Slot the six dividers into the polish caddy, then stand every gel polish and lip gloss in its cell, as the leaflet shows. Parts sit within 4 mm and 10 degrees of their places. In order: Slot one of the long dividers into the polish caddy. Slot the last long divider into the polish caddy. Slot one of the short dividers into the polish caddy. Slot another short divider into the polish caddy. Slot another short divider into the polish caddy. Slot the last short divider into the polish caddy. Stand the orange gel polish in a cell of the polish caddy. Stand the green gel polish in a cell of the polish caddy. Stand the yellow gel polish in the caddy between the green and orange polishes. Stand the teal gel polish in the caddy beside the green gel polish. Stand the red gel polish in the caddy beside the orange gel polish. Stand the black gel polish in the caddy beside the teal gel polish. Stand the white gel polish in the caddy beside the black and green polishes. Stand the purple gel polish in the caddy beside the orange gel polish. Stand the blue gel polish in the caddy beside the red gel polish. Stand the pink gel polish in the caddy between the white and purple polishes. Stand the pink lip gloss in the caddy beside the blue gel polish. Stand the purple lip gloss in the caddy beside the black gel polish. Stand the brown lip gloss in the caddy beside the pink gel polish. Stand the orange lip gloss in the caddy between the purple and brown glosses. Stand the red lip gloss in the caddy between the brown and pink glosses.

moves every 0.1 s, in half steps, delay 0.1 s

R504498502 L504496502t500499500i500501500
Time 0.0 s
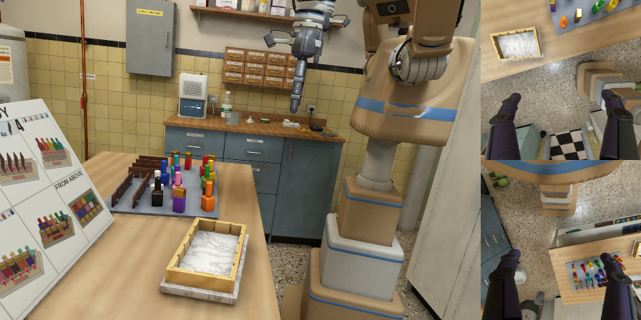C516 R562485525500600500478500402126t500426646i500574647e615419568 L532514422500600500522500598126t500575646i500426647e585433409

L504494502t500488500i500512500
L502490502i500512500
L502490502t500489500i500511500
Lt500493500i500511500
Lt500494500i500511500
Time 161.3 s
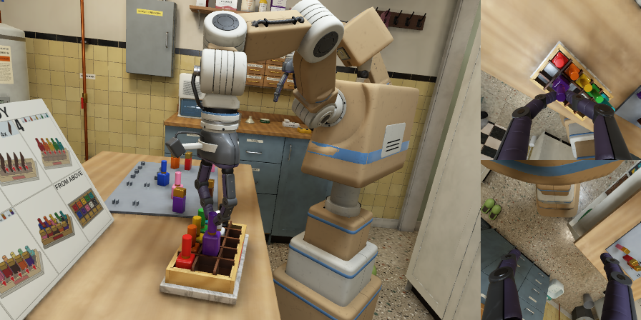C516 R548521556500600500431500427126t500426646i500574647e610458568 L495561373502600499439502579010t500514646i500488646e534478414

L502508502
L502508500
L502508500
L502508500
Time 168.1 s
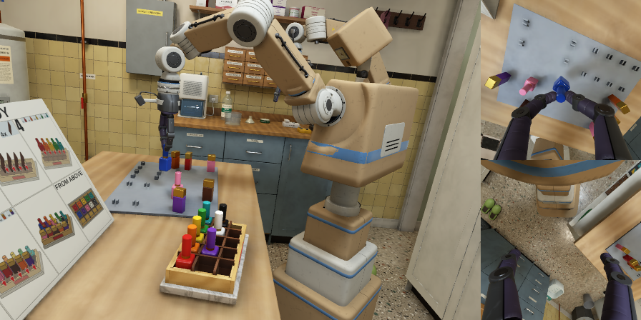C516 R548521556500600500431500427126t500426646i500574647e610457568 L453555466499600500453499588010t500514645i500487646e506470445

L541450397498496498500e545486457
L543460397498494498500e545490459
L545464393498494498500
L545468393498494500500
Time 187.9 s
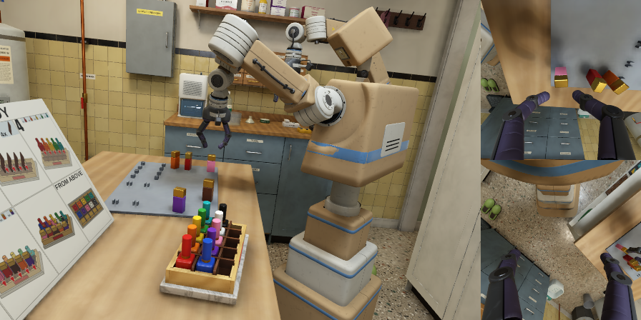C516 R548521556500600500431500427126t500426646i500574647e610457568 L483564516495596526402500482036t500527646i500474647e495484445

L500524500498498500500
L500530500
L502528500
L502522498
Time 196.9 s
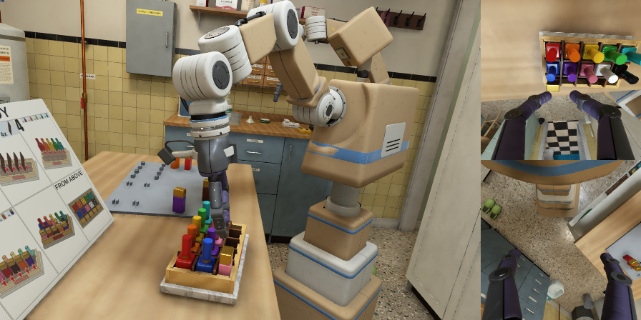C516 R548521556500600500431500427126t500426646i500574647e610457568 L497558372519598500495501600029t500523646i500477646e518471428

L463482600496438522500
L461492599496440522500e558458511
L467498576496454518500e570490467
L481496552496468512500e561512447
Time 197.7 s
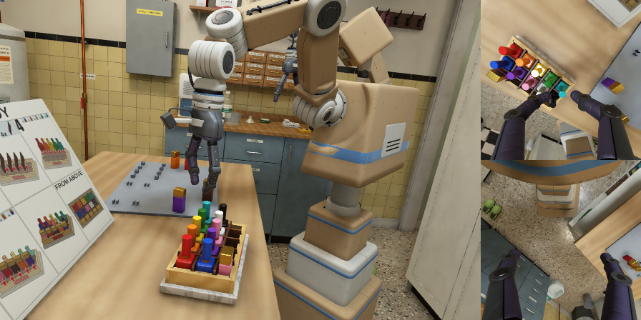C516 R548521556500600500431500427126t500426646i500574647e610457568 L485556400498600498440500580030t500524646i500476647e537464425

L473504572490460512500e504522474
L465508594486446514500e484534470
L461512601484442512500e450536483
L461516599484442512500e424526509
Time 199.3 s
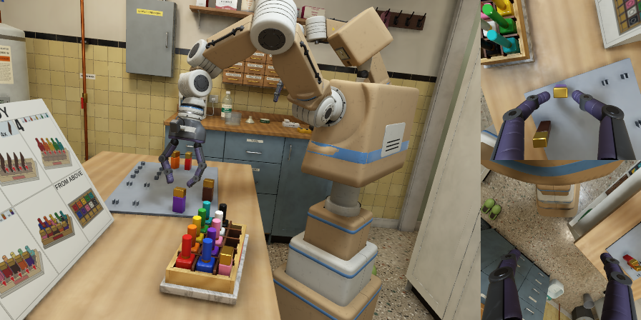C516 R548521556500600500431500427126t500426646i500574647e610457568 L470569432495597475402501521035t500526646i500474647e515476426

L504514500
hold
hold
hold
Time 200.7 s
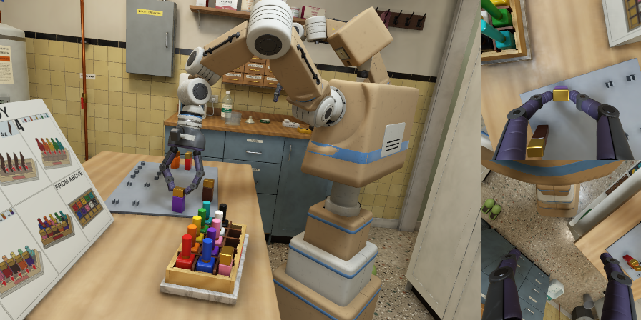C516 R548521556500600500431500427126t500426646i500574647e610457568 L470572431495597475402500519024t500521646i500480647e514477426

L518450486500480500500t500486494i500523489
L530446474500464500500t500484494i500523490
L540448465500450500500t500483493i500523490e532466512
L543454461500442500500e530466512
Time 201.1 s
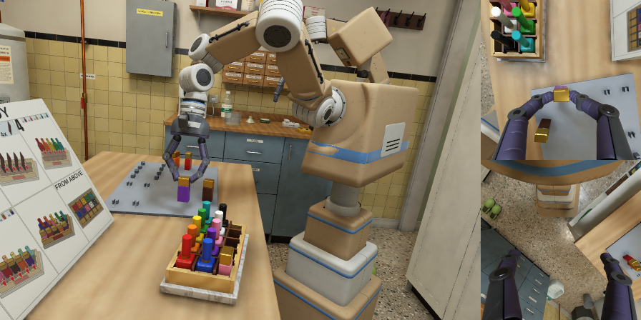C516 R548521556500600500431500427126t500426646i500574647e610458568 L475562427501597474400500497021t500520646i500482646e521471426

L545460459500440500500t500484494e526478504
L547464457500438500500
L547468455500438498500e524486504
L545468457500440498500e520480512
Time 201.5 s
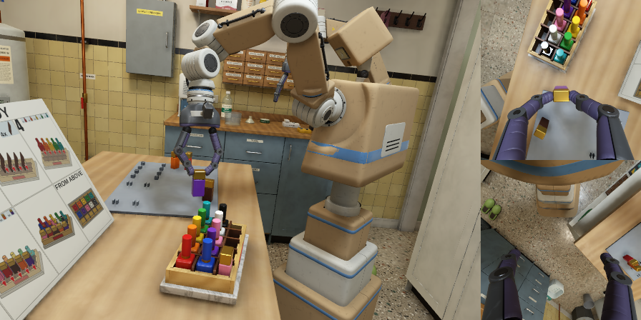C516 R548521556500600500431500427126t500426646i500574647e610458568 L485555418511597477411500455021t500520645i500482646e527467426

L545470457500440500500e518486506
L545474457500440500500e518492498
L547478455500440500500e514490504
L547478455498438498500e512492504
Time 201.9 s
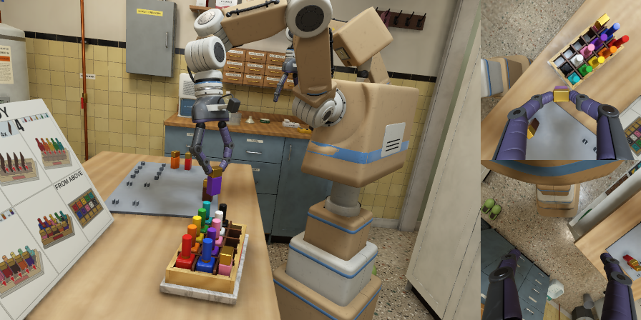C516 R548521556500600500431500427126t500426646i500574647e610457568 L494550410520597485437500422021t500520645i500482646e533464427

L547480457498438498500e510498500
L545488459500442500500e510500496
L543506459500446500500e508506490
L540522465500454500500
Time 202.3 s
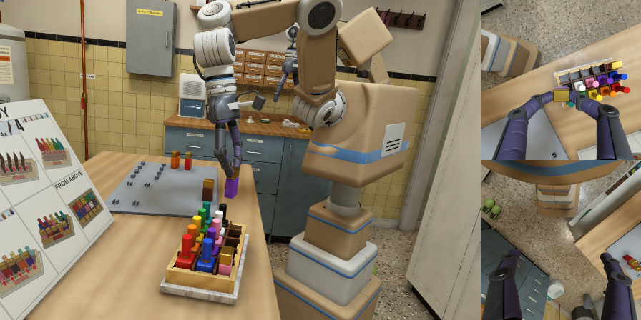C516 R548521556500600500431500427126t500426646i500574647e610458568 L503549402525597494475501403021t500520645i500482646e536464426

L526542480498472500500
L510550492498490500500
L502544500
L502530502
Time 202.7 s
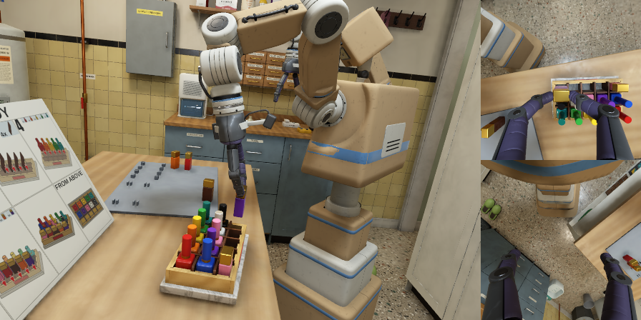C516 R548521556500600500431500427126t500426646i500574647e610458568 L506558399526597497488500401021t500520645i500482646e537469420

L504514502
L504502502500500500500
hold
hold
L502498500
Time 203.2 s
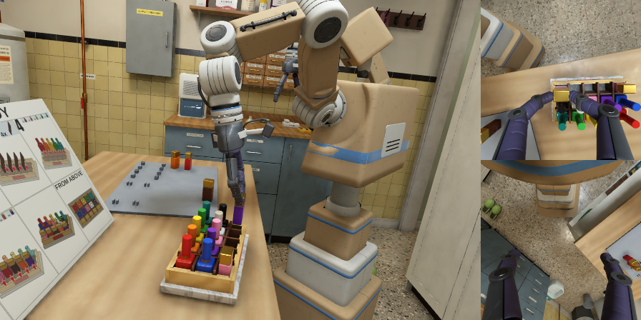C516 R548521556500600500431500427126t500426646i500574647e610458568 L506560399526597497488500401021t500520645i500482646e536470419

L502500500502498500500
L502502498504498500500
L502506498
L500508500
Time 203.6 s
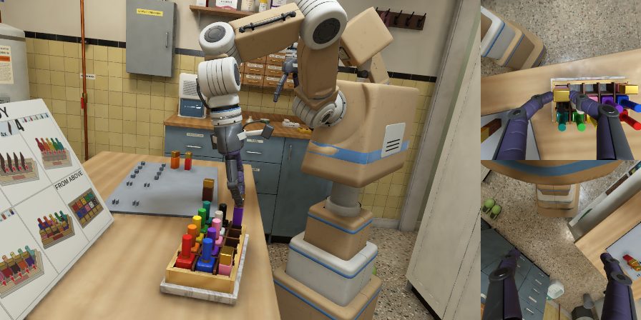C516 R548521556500600500431500427126t500426646i500574647e610458568 L506561399526597499488502401021t500520645i500482646e536471418

L502508502
L502508500
L500508498
L500508498
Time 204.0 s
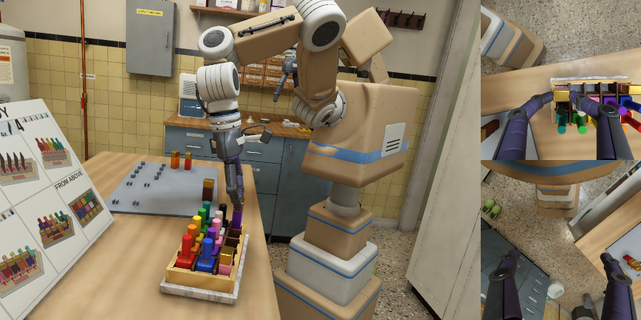C516 R548521556500600500431500427126t500426646i500574647e610458568 L505564399526597499488502401021t500520645i500482646e535472418

L502508500
L504508500
L504508502
L504510502
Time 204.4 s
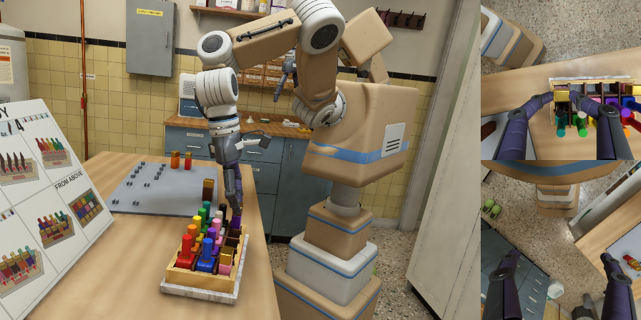C516 R548521556500600500431500427126t500426646i500574647e610458568 L505566399526597499488502401021t500520645i500482646e535473417

L504510500
L504508500
L504508500
L502510502
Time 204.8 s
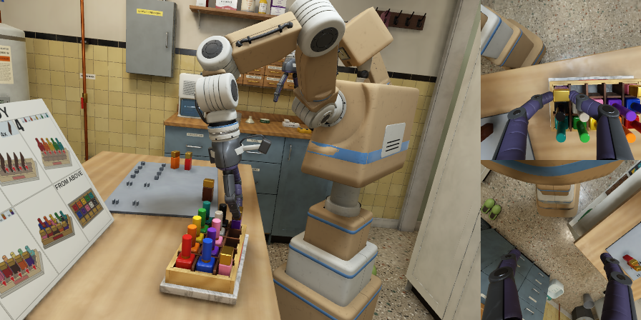C516 R548521556500600500431500427126t500426646i500574647e610458568 L505568399526597499488502401021t500520645i500482646e535474416

L502510500
L502508500
L504506500
hold
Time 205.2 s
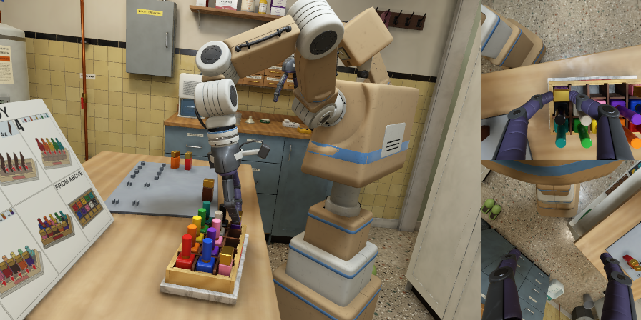C516 R548521556500600500431500427126t500426646i500574647e610458568 L505571399526597499488502401021t500520645i500482646e534476415

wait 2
Lt500487495i500518493
L502498500t500495498i500507498
L504494500t500501500i500499500
L504488500t500503500i500497500
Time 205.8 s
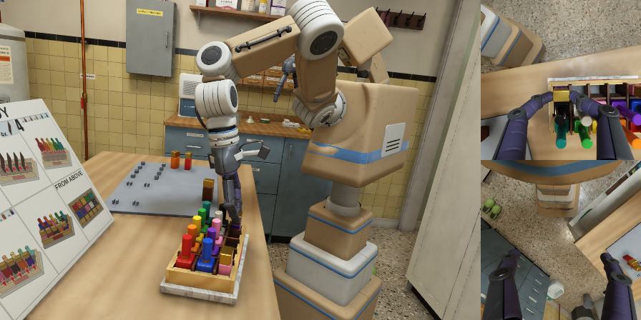C516 R548521556500600500431500427126t500426646i500574647e610458568 L505571399526597499488502401022t500520645i500481646e534476415

L502470504500498500500t500503500
L500452510500492500500
L492446532500474500500t500501500i500499500
L485450554500454500500i500498500e494482518
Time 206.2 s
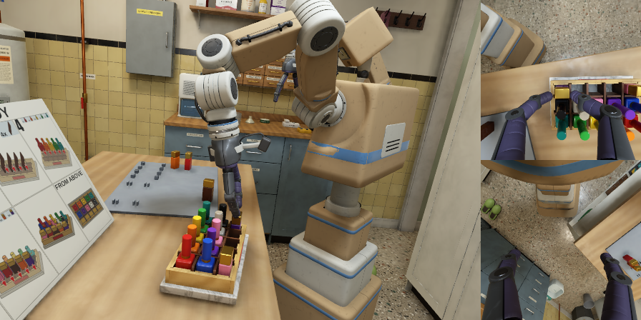C516 R548521556500600500431500427126t500426646i500574647e610458568 L505564400526597500492502400028t500523646i500479646e535472417

L479464568500442500500e492486514
L477478574500438500500e494498502
L477488576500436500500e498504496
L479492576502436500500e500508494
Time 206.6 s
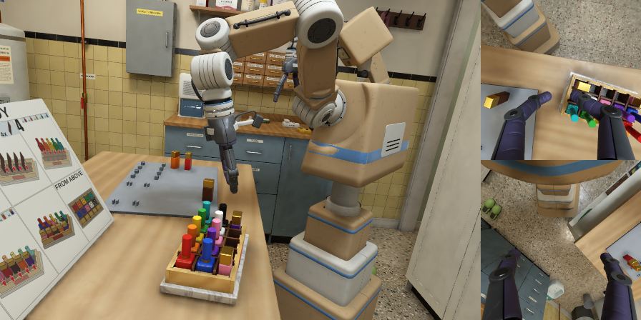C516 R548521556500600500431500427126t500426646i500574647e610457568 L499558414524597509532500405030t500524646i500477646e535471419

L479494576502436500500
L477496576502438500500
L477500576502438500500
L477504576502436500500
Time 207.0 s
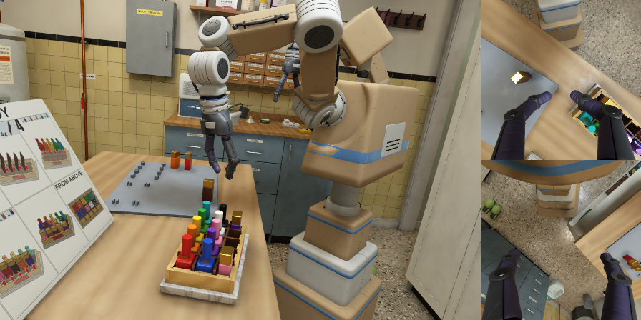C516 R548521556500600500431500427126t500426646i500574647e610458568 L494557430518597518570500429030t500523646i500477646e536475415

L479506572500436500500
L481508572500440500500
L485512564502448500500
L487516550502458502500
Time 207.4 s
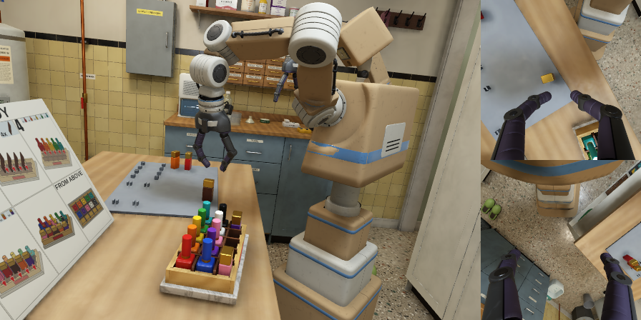C516 R548521556500600500431500427126t500426646i500574647e610458568 L489560445509597523594499465030t500524646i500477646e534483410

L492520534502472502500
L498522518502484500500
L500514508
hold
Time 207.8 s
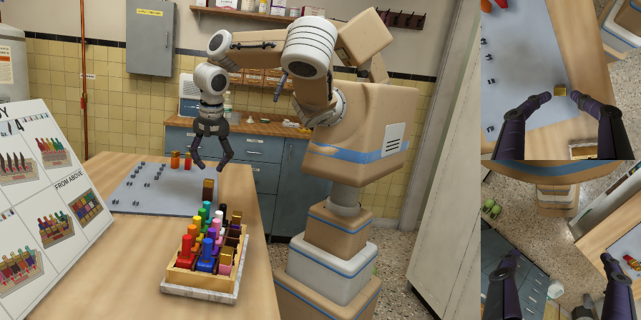C516 R548521556500600500431500427126t500426646i500574647e610458568 L487564452505597525598500482030t500524646i500477646e532487409

hold
hold
L504510498500502502500t500503500i500497500
L504522498500506502500
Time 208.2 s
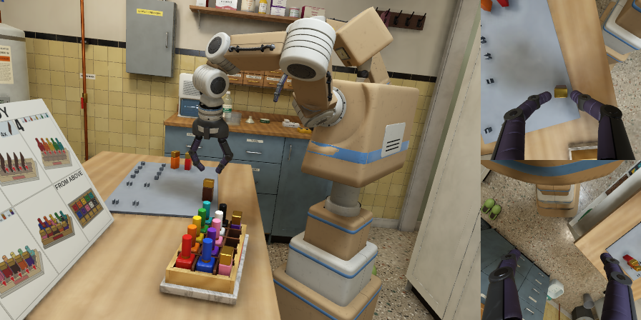C516 R548521556500600500431500427126t500426646i500574647e610457568 L486565452505597526598500482031t500524646i500477646e532488408

L502528498
L502526498500506500500
L502522500
L504516500
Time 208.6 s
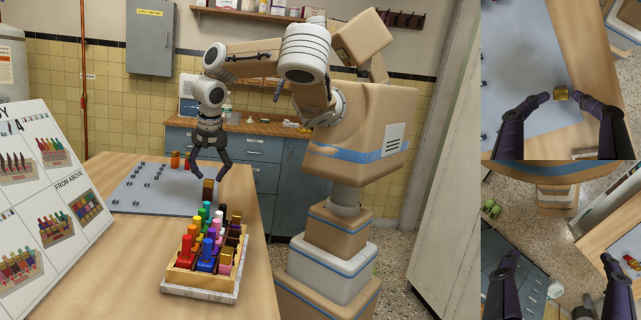C516 R548521556500600500431500427126t500426646i500574647e610458568 L486571451506597526598500478035t500526646i500474646e530490408

hold
hold
hold
L502498500
Lt500496500i500504500
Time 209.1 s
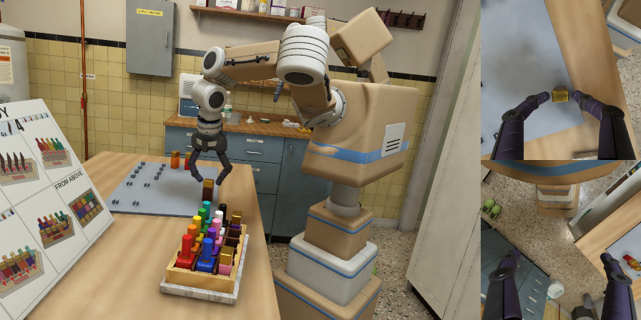C516 R548521556500600500431500427126t500426646i500574647e610457568 L486573451506597525598500478035t500526646i500474646e530490408

hold
L502498500i500504500
Lt500496500i500504500
L504500500i500504500
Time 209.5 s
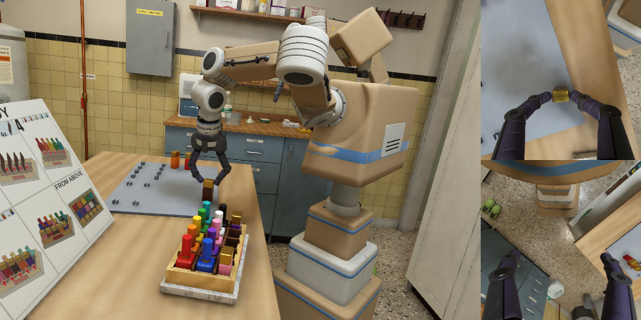C516 R548521556500600500431500427126t500426646i500574647e610457568 L486573451506597525598500478027t500522646i500478646e529490408

L504498500t500496500i500504500
L504494500t500499500i500503499
L504480496500502500500t500493498i500512496
L506464488500508500500t500487495i500521492
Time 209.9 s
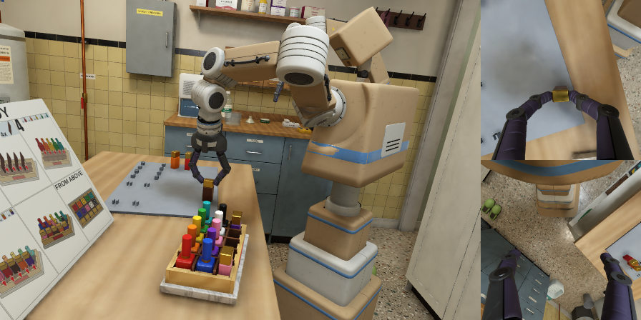C516 R548521556500600500431500427126t500426646i500574647e610458568 L486572451506597525597500478023t500520646i500480646e530490408

L510454466500522500500t500484494i500523491
L515448442498536500500t500483494i500523491
L519448422500546500500
L521448412500554500500
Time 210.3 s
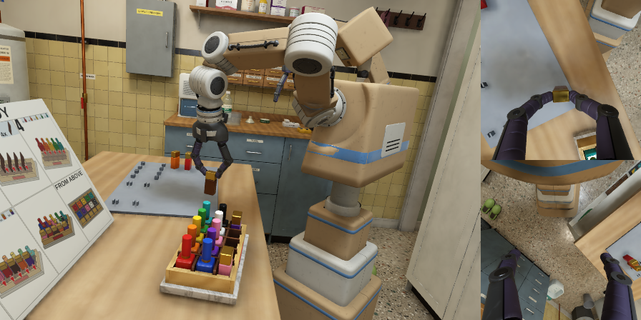C516 R548521556500600500431500427126t500426646i500574647e610457568 L489562440511597523590500456021t500519646i500481646e534482411

L523452406500558500500i500523490
L523454402498560500500
L523458402498562500500
L525462402498562500500
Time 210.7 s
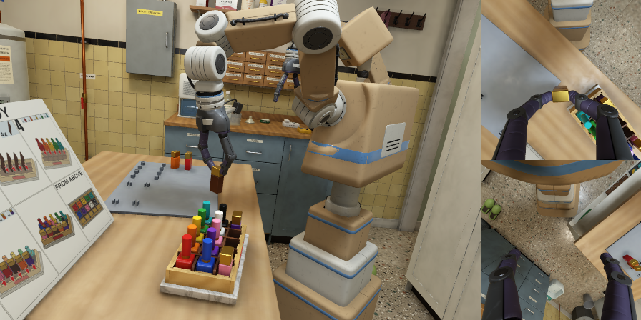C516 R548521556500600500431500427126t500426646i500574647e610458568 L494553420519597517565501424021t500519646i500481646e534470419

L525466400498562500500
L527470398498562500500
L527478398498564500500
L527488400498562500500
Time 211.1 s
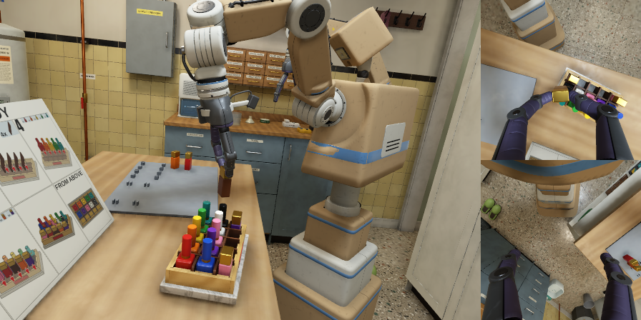C516 R548521556500600500431500427126t500426646i500574647e610457568 L498548400524597508526502404021t500519646i500481646e528465428

L525508404498560500500
L523528414498552498500
L517546444496536500500
L512556470496520500500
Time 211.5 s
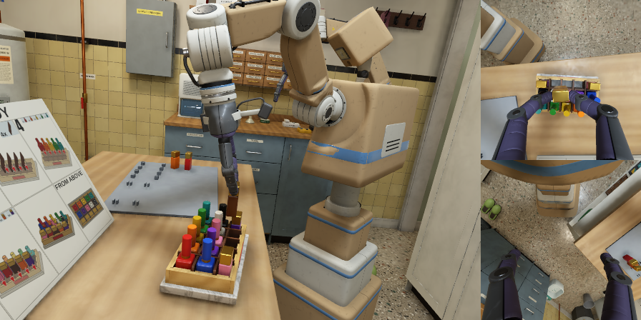C516 R548521556500600500431500427126t500426646i500574647e610457568 L502551383526597500493502400021t500519646i500481646e524468428

L506548490
L504534498
L502516500
hold
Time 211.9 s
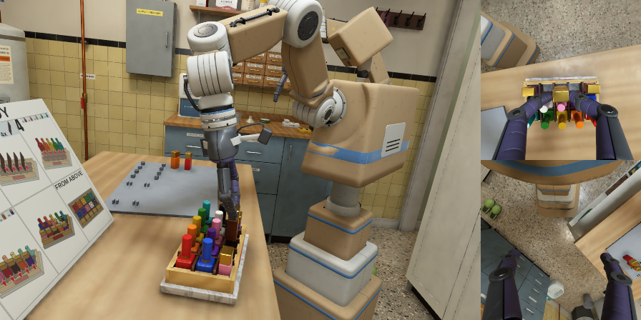C516 R548521556500600500431500427126t500426646i500574647e610457568 L503560381526597497488501401021t500519646i500481646e525472423

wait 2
L504498502500502500500
L504500500500504498500
L504504500
L504508500
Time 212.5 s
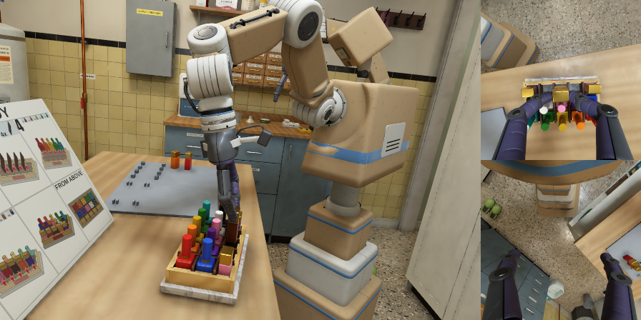C516 R548521556500600500431500427126t500426646i500574647e610457568 L503561381527596497487500401021t500519646i500481646e524472423

L504508500
L504508500
L502508502
L502508502
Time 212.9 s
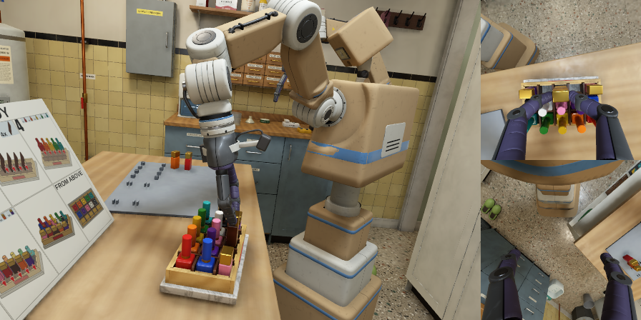C516 R548521556500600500431500427126t500426646i500574647e610457568 L503563381527596497486501401021t500519646i500481646e524473422

L502508500
L504508500
L504508500
L504510502
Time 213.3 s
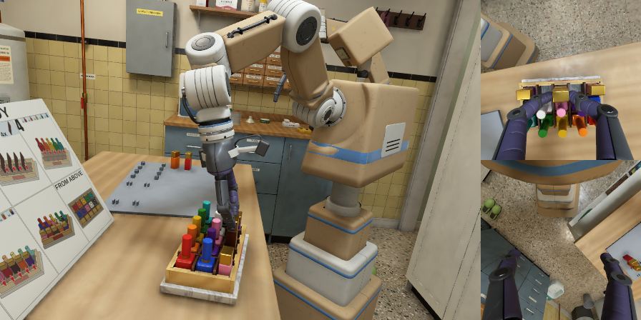C516 R548521556500600500431500427126t500426646i500574647e610457568 L503565381527596497486500401021t500519646i500481646e524474421

L502510502
L502508500
L504508500
L504510500
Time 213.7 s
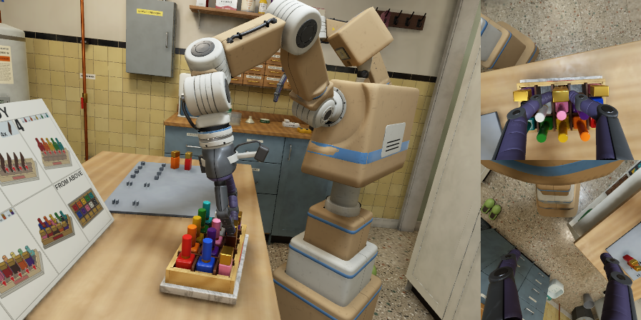C516 R548521556500600500431500427126t500426646i500574647e610457568 L503568381527596497486500401021t500519646i500481646e524476420

L504510502
L502508500
L502508500
hold
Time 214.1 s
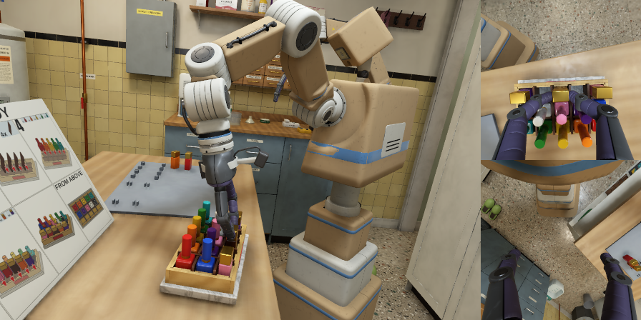C516 R548521556500600500431500427126t500426646i500574647e610457568 L503570381527596497486500401021t500519646i500481646e524477419

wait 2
Lt500488495i500519493
Lt500495498i500507498
L504494500t500501500i500499500
L504486500t500503500i500497500
L502468502t500503500i500497500
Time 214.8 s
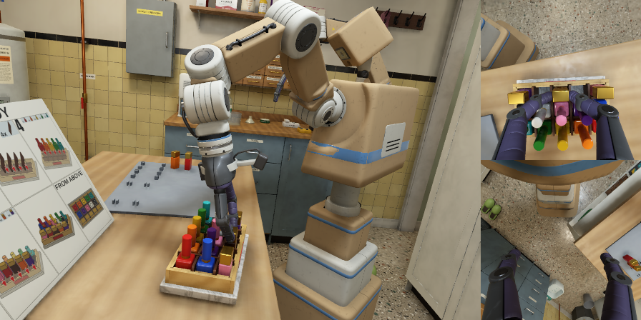C516 R548521556500600500431500427126t500426646i500574647e610458568 L503571381527596497486500401024t500520646i500479647e524477419

L500450508500504502500
L492444532502514506500e512458532
L483448560502524508500t500501500e524452534
L475460580504532512500t500501500e532456530
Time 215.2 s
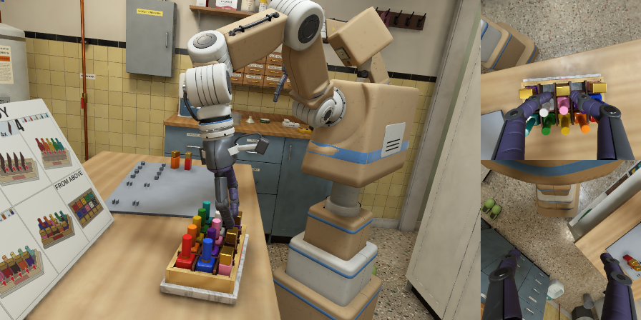C516 R548521556500600500431500427126t500426646i500574647e610457568 L501562385524597496480500402029t500523646i500477647e528468425

L473474586506536512500e536468518
L471482590506538514500e536482504
L471486588508536514500e534498488
L471488590510536512500e526512474
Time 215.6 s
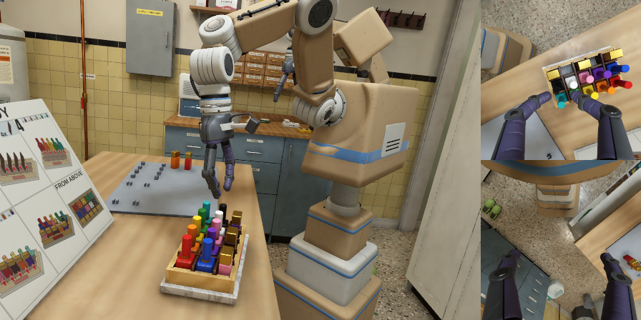C516 R548521556500600500431500427126t500426646i500574647e610458568 L495557403514599493456500410030t500524646i500477647e536463427

L471490590510538512500e516524466
L471492588510538512500i500499500e503534460
L471494588510536510500e491542460
L471494586510536510500e480532476
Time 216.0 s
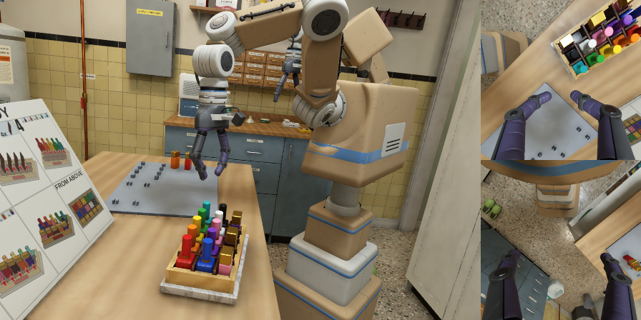C516 R548521556500600500431500427126t500426646i500574647e610457568 L487555421504600496434500425030t500524646i500477647e538469419

L469494586512536510500
L469494588514538508500
L469496588514538508500
L471498586514536508500
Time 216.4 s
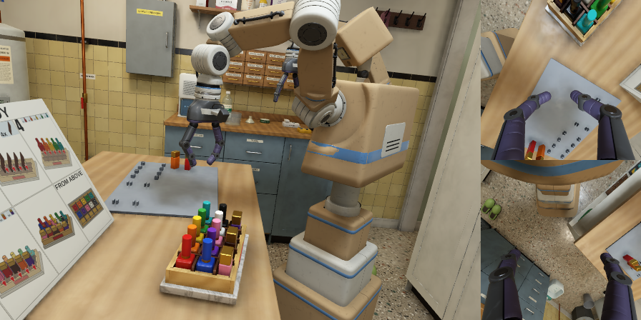C516 R548521556500600500431500427126t500426646i500574647e610458568 L480555439498600504417500445030t500524646i500476647e532472419

L469496588514536506500
L469498586514536506500
L469498586514538506500
L469500586516538504500
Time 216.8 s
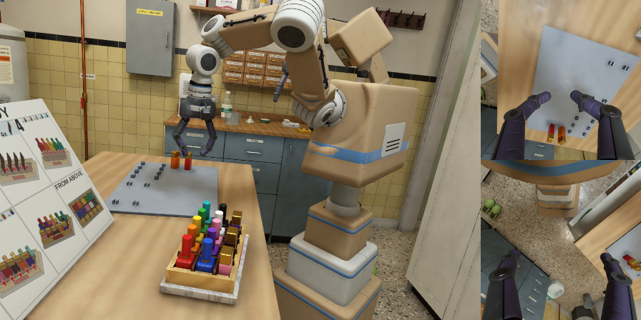C516 R548521556500600500431500427126t500426646i500574647e610458568 L473555457496599513405500468030t500524646i500476647e523474422

L469500586516536504500
L467500586516536504500
L467500588514538502500
L467502588514538500500
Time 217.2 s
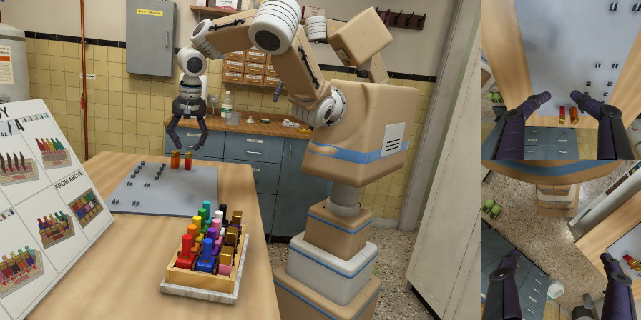C516 R548521556500600500431500427126t500426646i500574647e610457568 L466555475499597524400501495030t500524646i500476647e512475430

L467504588516536500500
L467506586516536500500
L467506584516536500500
L467508584516536498500
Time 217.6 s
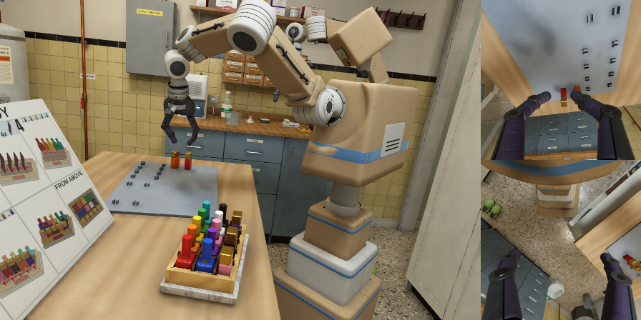C516 R548521556500600500431500427126t500426646i500574647e610457568 L458557493508594532402501521030t500524646i500476647e501476443

L467512582514534498500
L473516572512530498500
L479518558510524498500
L486522536508516498500
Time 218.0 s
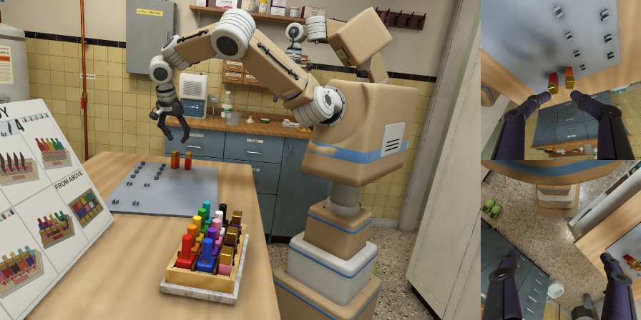C516 R548521556500600500431500427126t500426646i500574647e610457568 L452560508518591537409501541030t500524646i500476647e494480456

L494524520506508500500
L500516506
hold
hold
